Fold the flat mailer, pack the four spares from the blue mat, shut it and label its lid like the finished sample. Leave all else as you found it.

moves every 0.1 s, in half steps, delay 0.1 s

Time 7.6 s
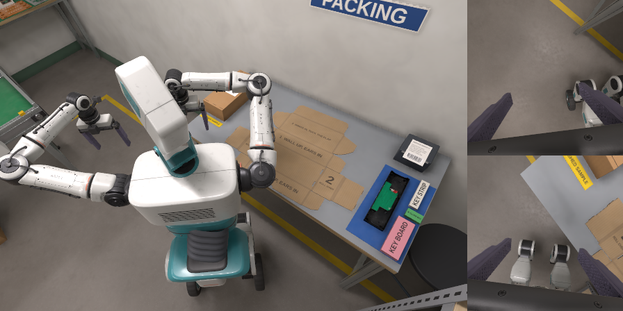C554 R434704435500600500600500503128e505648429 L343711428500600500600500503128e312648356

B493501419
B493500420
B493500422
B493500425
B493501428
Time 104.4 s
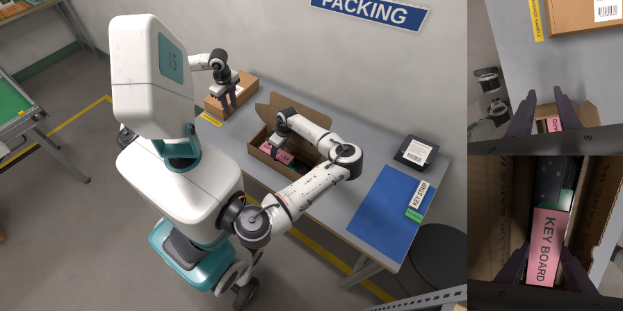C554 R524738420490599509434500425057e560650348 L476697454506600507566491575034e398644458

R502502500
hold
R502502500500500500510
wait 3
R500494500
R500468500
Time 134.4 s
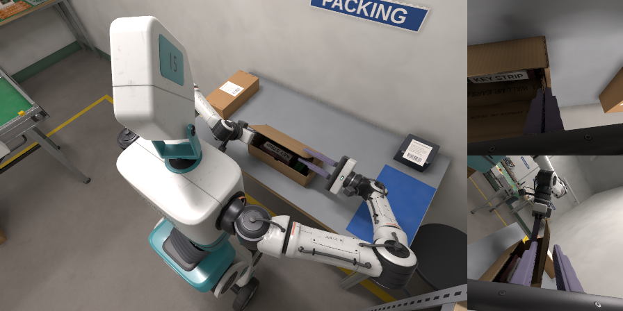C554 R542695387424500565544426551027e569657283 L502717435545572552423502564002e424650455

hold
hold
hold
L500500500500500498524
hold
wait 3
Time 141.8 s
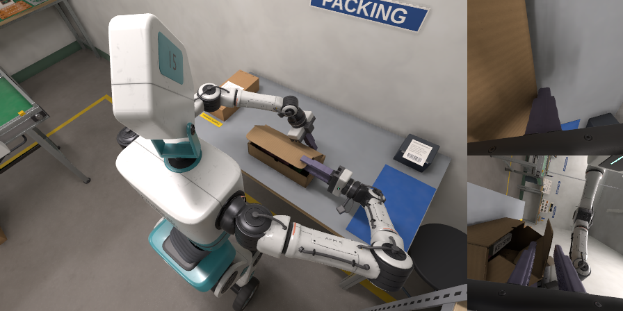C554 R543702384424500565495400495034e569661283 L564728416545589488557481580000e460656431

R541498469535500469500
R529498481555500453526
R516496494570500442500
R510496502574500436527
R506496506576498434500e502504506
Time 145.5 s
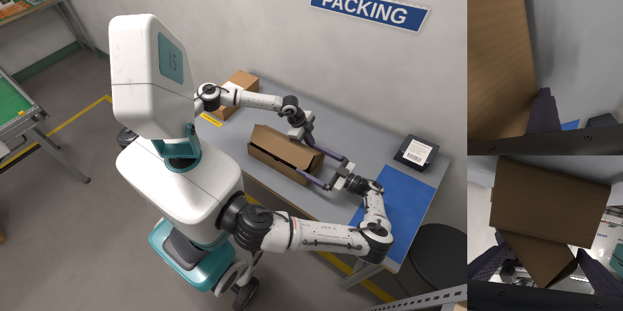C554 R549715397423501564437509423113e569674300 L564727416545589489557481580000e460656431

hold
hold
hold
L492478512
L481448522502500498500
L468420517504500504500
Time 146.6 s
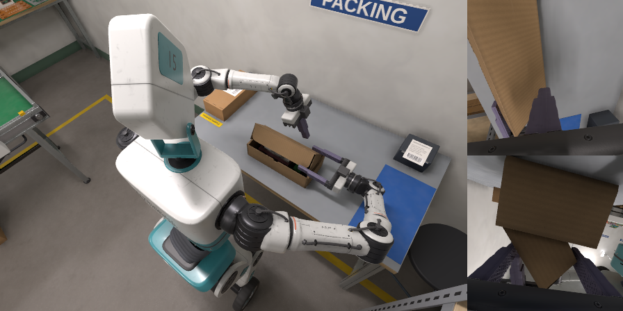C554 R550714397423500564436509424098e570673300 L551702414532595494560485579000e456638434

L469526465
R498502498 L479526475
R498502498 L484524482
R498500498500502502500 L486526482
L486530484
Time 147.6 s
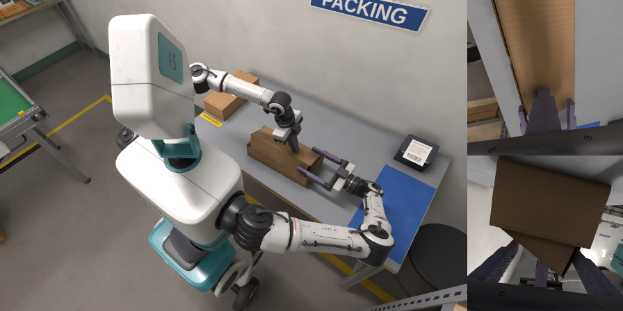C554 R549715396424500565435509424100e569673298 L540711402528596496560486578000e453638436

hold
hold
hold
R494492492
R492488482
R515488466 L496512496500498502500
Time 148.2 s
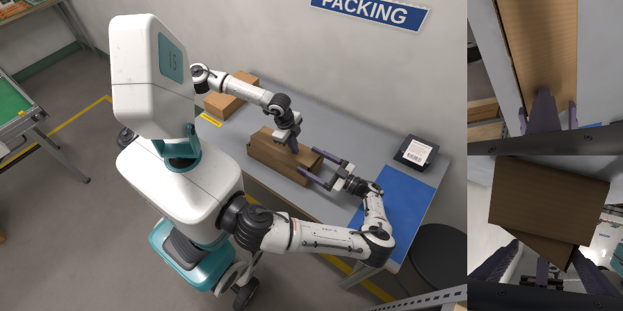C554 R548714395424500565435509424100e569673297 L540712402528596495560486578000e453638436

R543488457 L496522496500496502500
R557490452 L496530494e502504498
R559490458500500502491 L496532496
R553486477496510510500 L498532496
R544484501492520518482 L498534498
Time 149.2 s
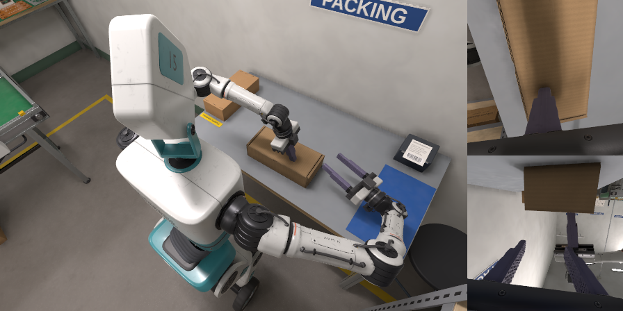C554 R572706387443494582419485443066e568669286 L539722401527596496559487580000e454642436

R540482511489526522491 L477428535496502502510
R540484511489526522500 L458444561494502504500
R540484511489526522492 L444470581494502504506
R540484513489526522500 L438484590494502504500
R540484513489526522491 L435488592492502506507
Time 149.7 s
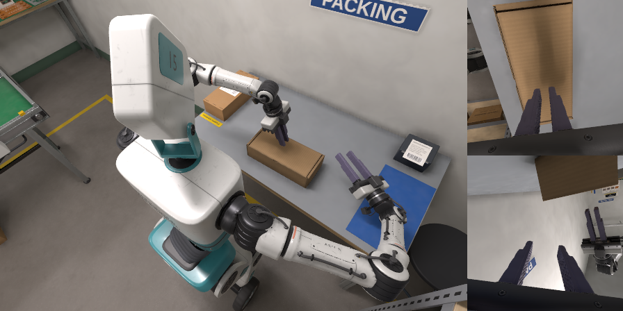C554 R583702390467494594413463467048e567665278 L528709416525596492560491579016e443637444

R542484511489526522500 L435488592492502506500
R540482511489526520495 L438488588492502506504
R534484509490522518500 L448488575494502506500
R526490507492516514500 L460490557496502504500e466498511
R514496504496510508500 L477496531
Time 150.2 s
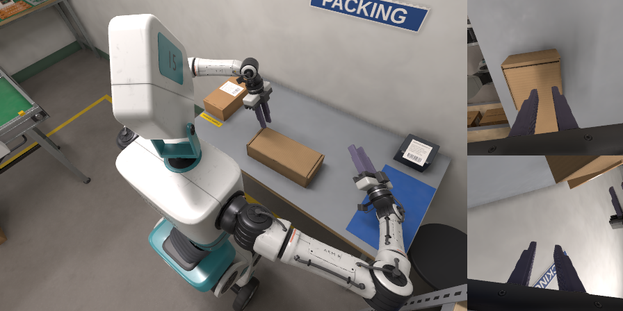C554 R593697393489499599417444491034e564661272 L512705438521596484562499578026e424639454

R504498500500504502500
hold
L502500500
hold
R500502504
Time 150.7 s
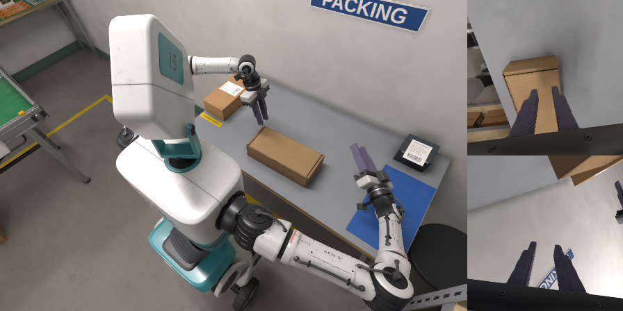C554 R594697393492500600418443494034e564661271 L510705441520597484563500578026e421639454

R504504510498502504500
R512506516494506508500
R517506524492508510500
R523508531490512512500e504514512
R531512535490516518500e504522514
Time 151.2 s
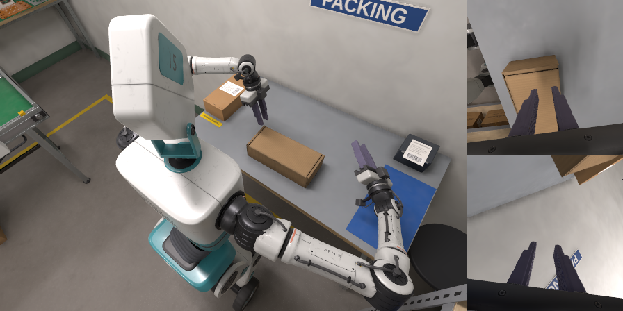C554 R597698398497504600422438500034e565661273 L510705441520597484562500578026e421639454

R537512533489520522500e504520514
R545508535491526524500e504522516
R555506530493530526500e502526516
R561504522495534530500e500530514
R572502512497540532500e498532512
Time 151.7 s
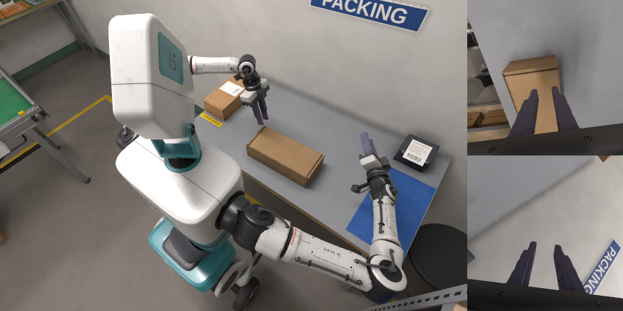C554 R609701407517514598440423521034e566667277 L510705441521597484562500578026e421639454

R576500500501544532500
R580500484505546532500
R581502468507548532500e490536504
R579502456511550532500
R575502448513548530500
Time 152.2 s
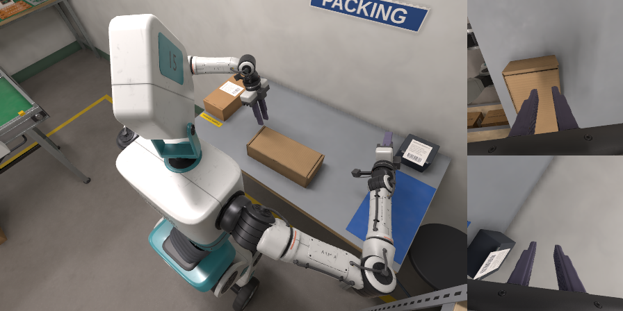C554 R630701403551521584480409536034e564676279 L510705441521597484562500578026e421639454

R568508442513544526500
R558508440511540522500
R546508443511536520500
R535506451510530514500
R525506465506520510500
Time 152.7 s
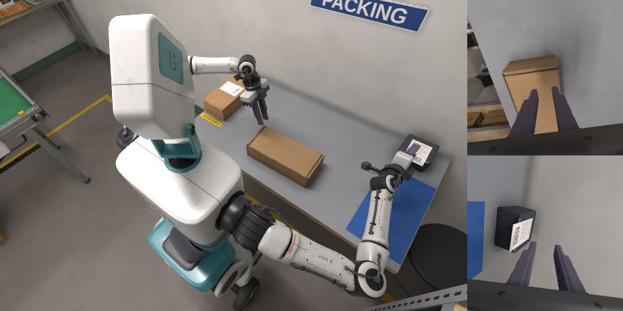C554 R646703388573527563514404525034e561684279 L510705441521597484562500578026e421639454

R515504480504512506500
R506502492
hold
hold
R500520502500500498500e492522506
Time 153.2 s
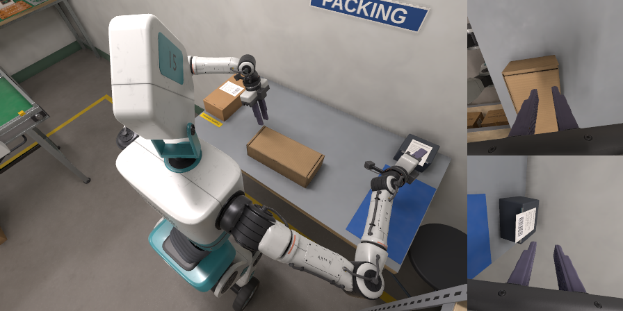C554 R649704384576529558519404522034e561685279 L510705441520597484562500578026e421639454

R502542504502500496500
R506562506504500496500
R510570508504500496500
R516564516504500496500
R521550525
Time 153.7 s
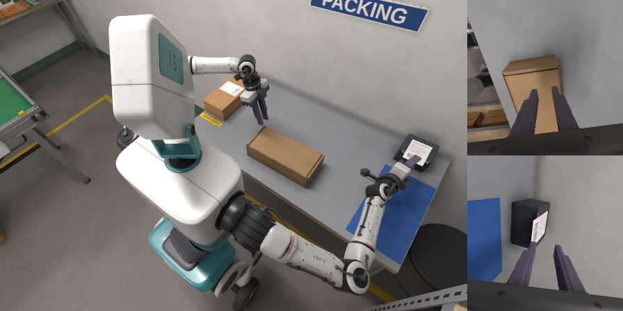C554 R651718386577525559517403520034e557695283 L510705441521597484562500578026e421639454

R527532533
R527518535
R525510531
R519506523
R510502512
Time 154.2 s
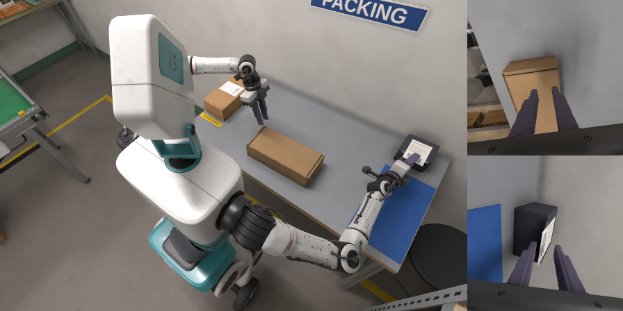C554 R658724394577524559516403519034e556700297 L510705441520597484562500578026e421639454

hold
hold
R500500500500502500493
hold
R500500500
hold
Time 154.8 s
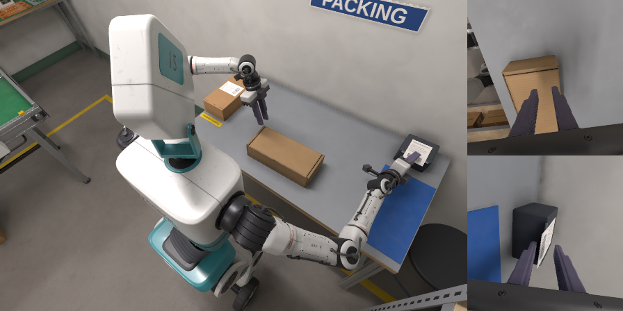C554 R658725395578524558516403519034e556700300 L510705441520597484562500578026e421639454

R500500500502498500493
hold
R500500498500500500493
hold
R500500500500500500495
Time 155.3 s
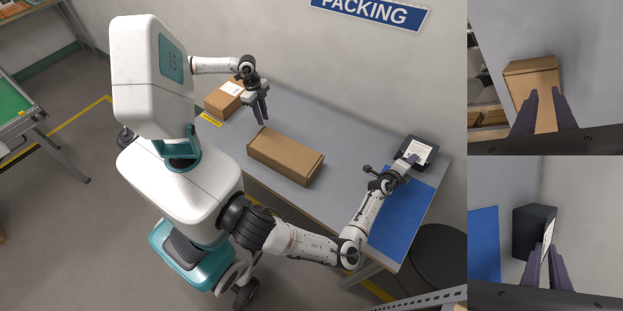C554 R658725395577524559516403518013e556700299 L510705441520597484562500578026e421639454

hold
R500500500500500500497
hold
hold
hold
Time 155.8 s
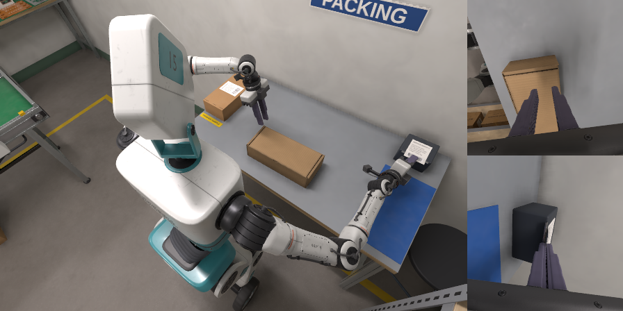C554 R658725395578524559516403518000e556700299 L510705441520597484562500578026e421639454

hold
Re504492498
Re508486496
R498494498
R494486494
R484470482
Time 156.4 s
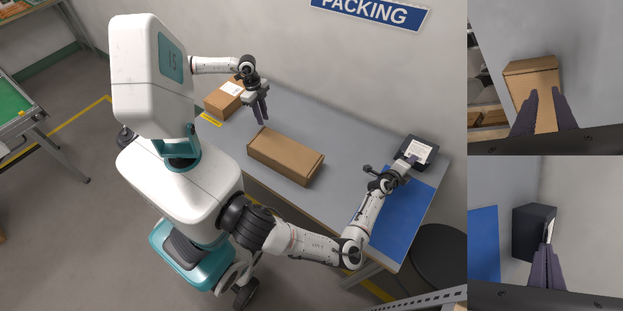C554 R658724395578523559516403518000e557698299 L510705441520597484562500578026e421639454

R473442465
R455430463
R435434470
R416452482
R402474493
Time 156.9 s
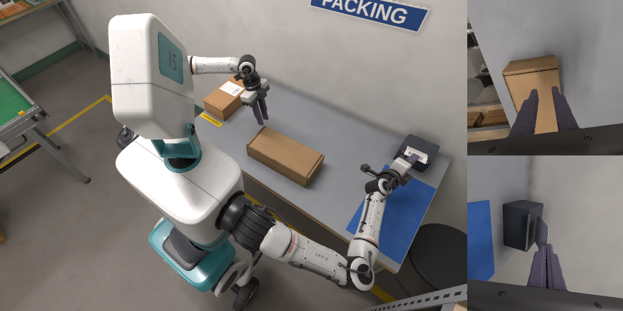C554 R648710387578524558516403518000e559691282 L510705441520597484562500578026e421639454

R396490503
R394494509
R392496509
R392494509
R394494509
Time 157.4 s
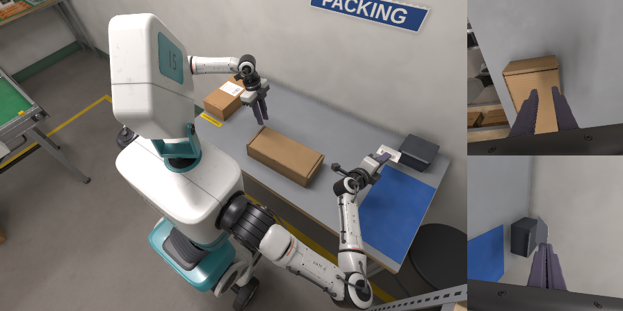C554 R620706387577524559516403518000e554692274 L510705441520597484562500578026e421639454

R394496509
R392496509
R392496509
R394498511
R394498515
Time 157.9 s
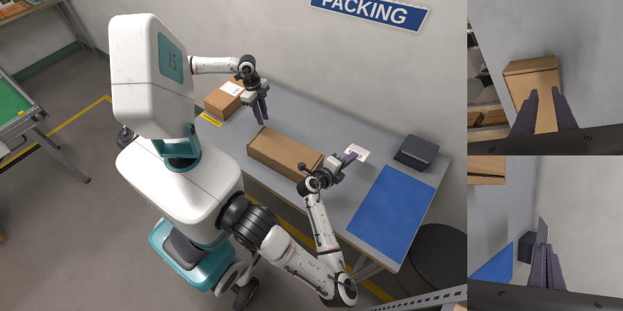C554 R590704389577524559516403518000e548702276 L510705441520597484562500578026e421639454

R393500521
R395502525
R397504531502498498500e450554563
R399504535
R401506539502498498500
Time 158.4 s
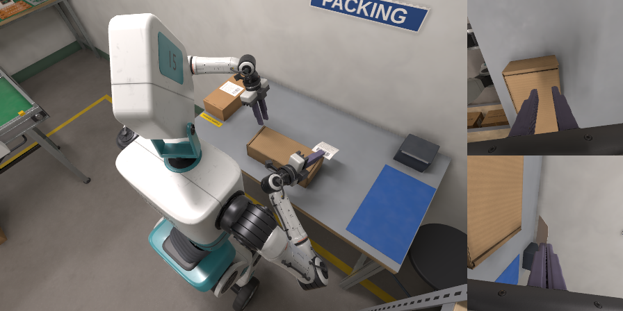C554 R561705395577523559515403518000e535718291 L510705441520597484562500578026e422639454

R403508541
R403510543502496498500
R403510545e452516565
R417512538e478504561
R451520523500498500500e499498534
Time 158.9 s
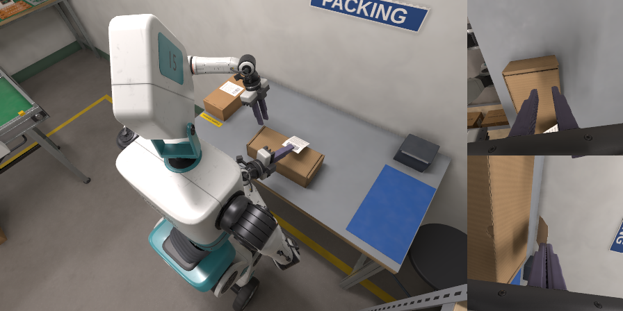C554 R534707406577521561513402516000e518727309 L510705441520597484562500578026e422639454

R480524507e510498508
Re510498500
hold
hold
hold
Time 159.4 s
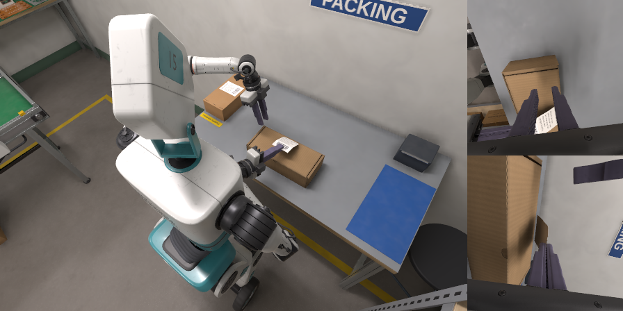C554 R527710409576520561513402516000e518727314 L510705441520597484562500578026e421639454

hold
hold
hold
hold
R500510500
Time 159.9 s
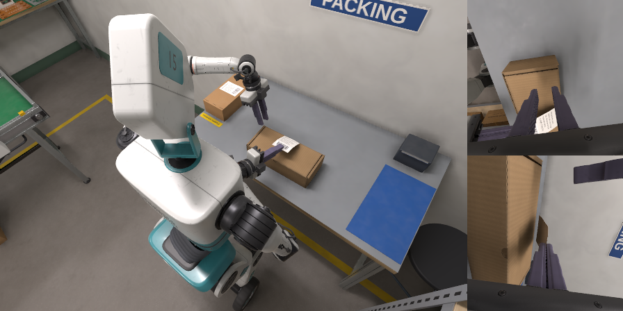C554 R527710409576521561513402517000e518727314 L510705441520597484562500578026e421639454

R500520498498500502500 L504502496
R498524496492500506500 L521510481
R496526496486500512500 L543518461
R496528496484500514500 L564528440
R496526494484500514500 L576534428
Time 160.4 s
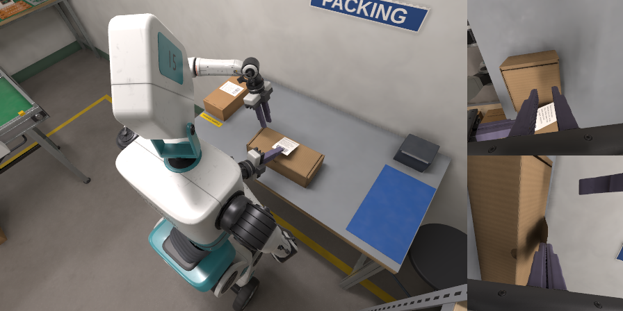C554 R526715408575528560518404522000e517727313 L515707437520597484563500578026e426640453

R496522494486500512500 L578540426
R496518496490500510500 L570542436
R498510498494500506500 L545542459
L521542481
L508534494
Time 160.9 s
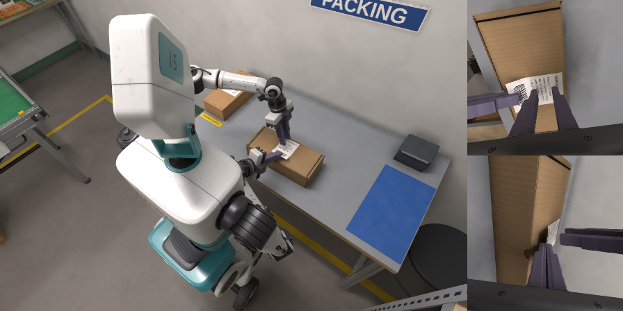C554 R526721407572541556526409533000e514728314 L533718420520597484563500578026e446645443

L504526496
L502514498
hold
hold
R498494500500500500510
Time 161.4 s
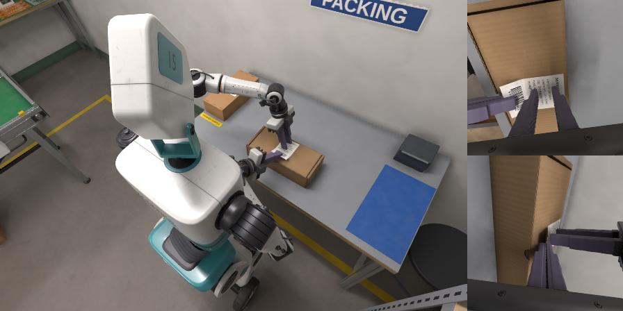C554 R526721407572542556527410533000e514728314 L534722419520597484562500578027e447648443

R500492500
hold
hold
hold
R496498498
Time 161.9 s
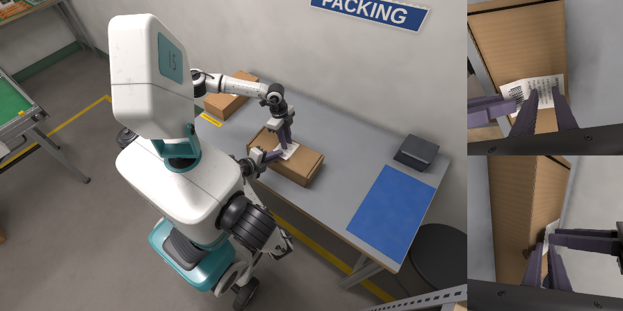C554 R526720407572542556527410534011e514728315 L534722419520597484562500578026e447648443

R494498494498500502500e508498504
R492498488496500504500e510496508
R488498482494500506500e504500510
R483498480492500508500e504498514 L500508498
R484498482492500506500e506496518 L500498498
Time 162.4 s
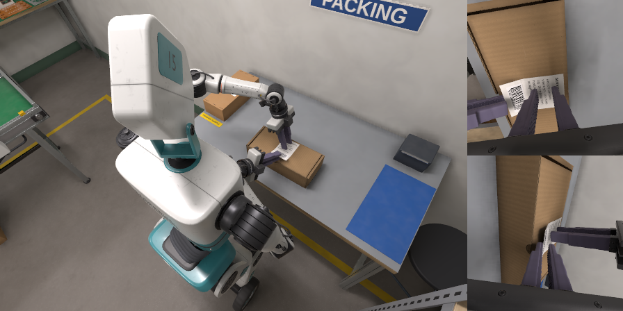C554 R523719404570546554530412536011e515727316 L534723419521597484562499578026e447648443

R488498484492500504500e506496516 L498488494
Re504498510 L483478478
L467478461
L469500463e484484510
R500500500 L479520475e496498504
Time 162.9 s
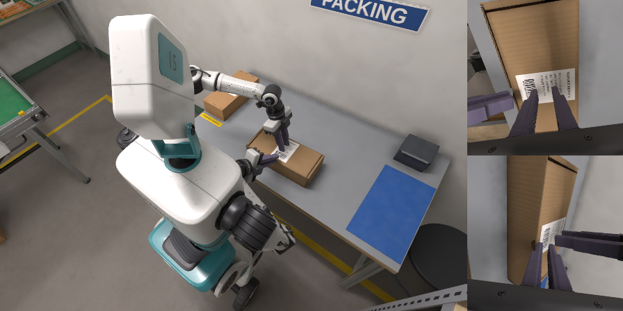C554 R521719401569550553532414540011e516727319 L530719413521597484562499578026e445645444

L490526488e498506502
L496520496
L500510500
hold
hold
L500492500
